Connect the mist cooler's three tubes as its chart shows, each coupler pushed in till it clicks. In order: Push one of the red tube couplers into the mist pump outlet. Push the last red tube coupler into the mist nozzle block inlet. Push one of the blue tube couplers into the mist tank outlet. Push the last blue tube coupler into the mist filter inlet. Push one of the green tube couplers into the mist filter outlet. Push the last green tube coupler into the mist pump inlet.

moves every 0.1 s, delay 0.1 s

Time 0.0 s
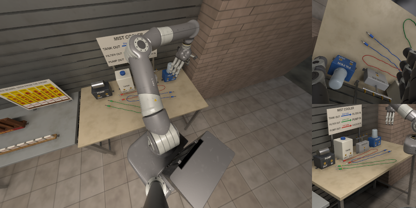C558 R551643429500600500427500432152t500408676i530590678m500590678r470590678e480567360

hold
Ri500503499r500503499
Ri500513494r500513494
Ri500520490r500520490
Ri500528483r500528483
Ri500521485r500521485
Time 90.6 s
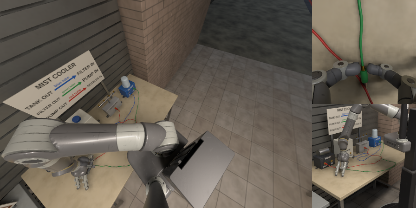C558 R377730257500600500492500400008t500482658i530624657m500514660r470623658e423574269

Rt500504500m500500501
Rt500501499m500498499r500501499
Rt500502499i500497503m500495498r500499501
Rt500504498i500494505m500492497r500495504
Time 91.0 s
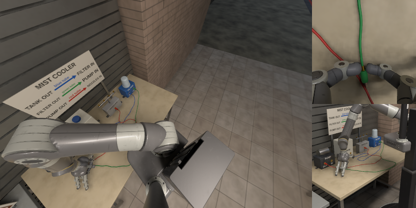C558 R377730257500600500492500400007t500483657i530624657m500513659r470623659e423574269

Ri500492506m500492497r500491507
Ri500492506r500491507
R501502501t500505499i500492506m500495498
R501501501i500492506r500492506
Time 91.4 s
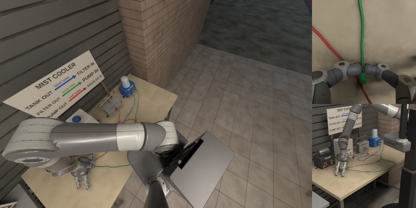C558 R377730257500600499493499400002t500484657i530618662m500509659r470619662e423574270

R501500501t500505498i500492506m500494497r500492506
R501499501t500505498i500492505r500492506
R502498499i500492505r500492506
R504497497i500492505r500492505
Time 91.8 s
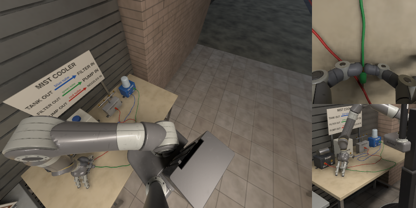C558 R377729256500600499492499400001t500485657i530613666m500510659r470614666e423573270

R506495494i500492505m500493497r500492505
R506492492501499500500i500492505r500492505
R505489492i500493504r500492505
R504487494t500503499i500493504m500495498r500493504
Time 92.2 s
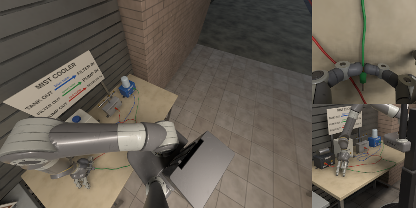C558 R379726253500600499493499400001t500485657i530605671m500509659r470606671e425571268

R502485497t500502499m500497499r500497501
R500484499i500500501r500501499
R500489500i500504498r500503498
Ri500505497r500504498
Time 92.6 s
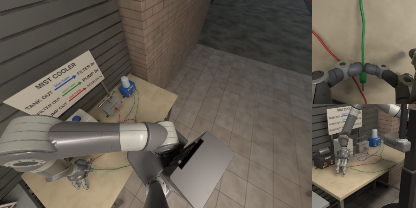C558 R380720252499600500493500400001t500485658i530602673m500510660r470602673e428565267

hold
Ri500503498r500503498
R500500501500501500500
R497499502497505500500
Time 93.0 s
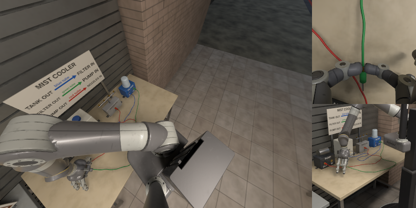C558 R380720252500600500493500400001t500485658i530605670m500510660r470606671e428565267

R492499504494510501500
R487499508489516502500t500503499i500501500m500496498
R483499509486521503500
R482498510485523505500
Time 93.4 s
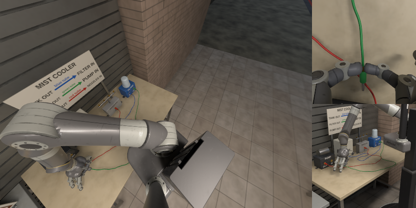C558 R374719254495599486470485406001t500485658i530607670m500510660r470606670e426566281

R483498509485522506500t500504498i500497502m500495497r500497502
R487499507489517506500i500494503m500494497r500494503
R491499505493511505500t500505498i500493504r500492504
R496499501496505502500i500493503m500493496r500493504
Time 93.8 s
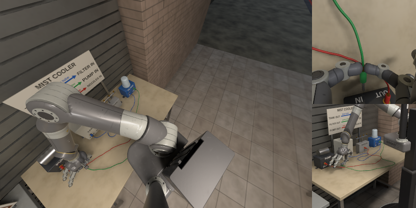C558 R368719257482595473449468420001t500485658i530602673m500510660r470601673e426568297

Ri500494503r500495503
Rt500503499i500497501m500495498r500498501
R500500500i500503499m500496498r500503498
R499500501i500506497r500507496
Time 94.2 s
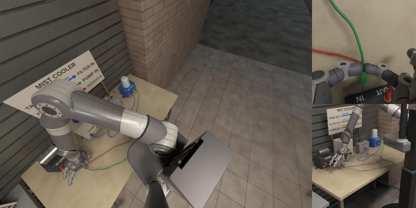C558 R368719257482594472448466421001t500485658i530597675m500510660r470597675e426568299

R494500505499501501500i500507496r500508496
R487500508i500506497r500506497
R480500512
R477499514e496508502
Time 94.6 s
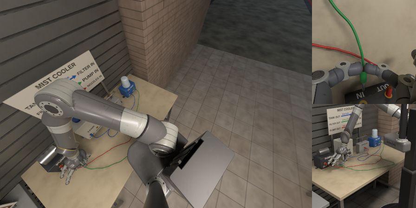C558 R362719260481594471448465422001t500485658i530606671m500510660r470605671e425571301

R480500513e496508501
R484500510i500501499r500502499
R487499508500501500500
R491499506500500500500
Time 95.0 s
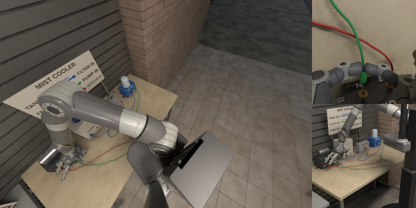C558 R355718265481594471448465422001t500485658i530606670m500510660r470607670e424573302

R494500504502497503500
R495500503503495505500
R498500501502497504500
hold
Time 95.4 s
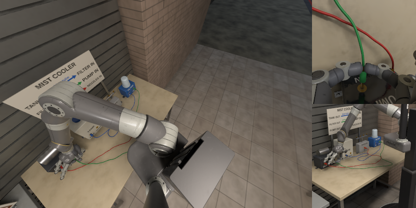C558 R352718267478594473453465419001t500485658i530607670m500510660r470607670e424574302

hold
hold
R496499503503495505500t500503498i500501500m500495497
R491499506505491508500t500505497i500498501m500492496r500498501
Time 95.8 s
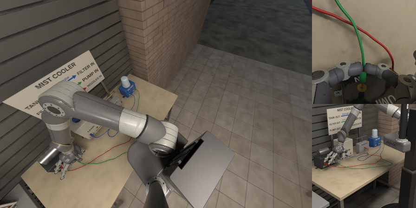C558 R352718267475593474456465417001t500485658i530608670m500510660r470607670e424574302

R489499507503493506500t500506496i500494504m500490494r500495503
R486498509t500508495i500493504m500488493r500494503
R486498510t500509495i500493504m500486492r500493504
R482496512t500510494m500484491r500494503
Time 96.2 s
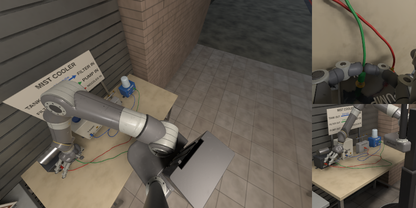C557 R349719269473593474463465414001t500485658i530602673m500510660r470602673e423575304

R480496513501500502500t500512493i500496502m500482489r500494503
R481498513t500513492i500497501m500481488
R484497511t500514492i500497501m500480487r500497501
R484497512i500497501
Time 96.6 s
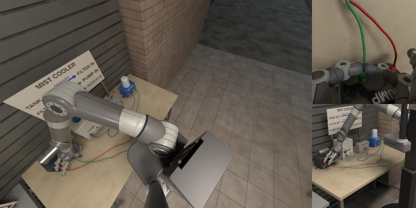C557 R346719271473593475463466414000t500486658i530597675m500509660r470596676e422576305

hold
R485497511
R490497507
R496498503
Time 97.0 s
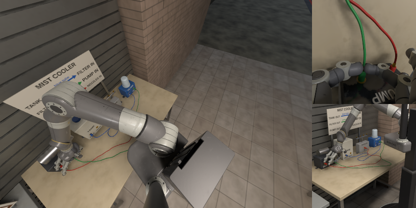C557 R347719271473593475463466414000t500486659i530595676m500509660r470595676e422576304

R499499500
R502499499
hold
R501499499
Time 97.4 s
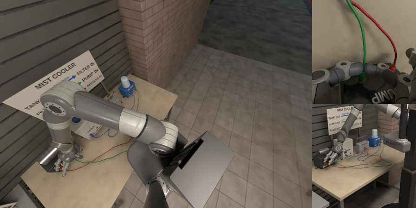C558 R348719270472593475463466414000t500486659i530595676m500509660r470595676e424575303

hold
hold
R504499497t500512492i500503499m500482489r500503499
R507499495t500503496i500514493m500494495r500514493
